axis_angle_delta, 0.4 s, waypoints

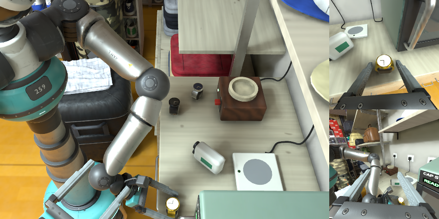R 413 -67 330, -13 99 -7, 97 11 -19, 80. L 479 68 31, 69 43 -58, 54 -84 1, 69. Camera 684 -202 912, -40 47 -79, 76 65 0

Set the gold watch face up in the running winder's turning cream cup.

left position: 0.0 0.0 0.0; rotation: -0.49 0.86 0.12 0.5; gripper: 5.5
